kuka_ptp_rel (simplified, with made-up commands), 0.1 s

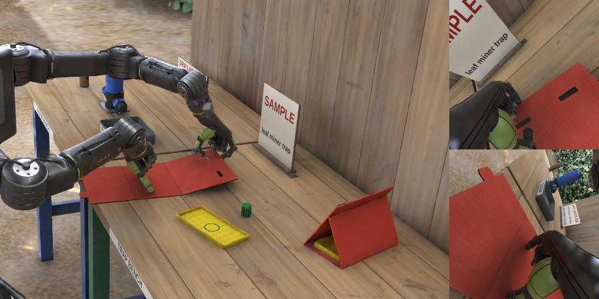R joints 73 6 -77 80 91 -57 -68, 458 166 16, 35 25 -90, -58 82 0, 58, tips 15 -3 124, 15 96 125, 6 44 74, -9 40 65, -21 39 59. L joints 84 49 -83 80 63 -82 67, 584 339 34, -16 -12 -98, -80 -57 20, 29, tips 16 -17 107, 16 -79 108, 6 -44 74, -10 -40 66, -21 -39 59. Torso joints 277. Base. Camera 1054 -1340 823, -23 89 -40, 96 28 7

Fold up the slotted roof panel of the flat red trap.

R: GRIP(54.3)
L: PTP_REL {A1 0.06, A2 0.04, A3 0.03, A4 0.09, A5 0.02, A6 -0.09, A7 0.01}
L: GRIP(27.0)
